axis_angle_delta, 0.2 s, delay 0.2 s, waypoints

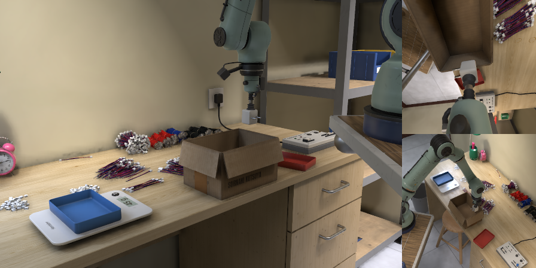R 520 -475 184, 0 0 -100, 75 -66 0, 0. Camera 562 594 382, 9 -97 -24, -100 -9 -1

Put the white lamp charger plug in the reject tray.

position: -4.0 -2.9 -1.3; rotation: -0.02 0.23 0.97 0.5
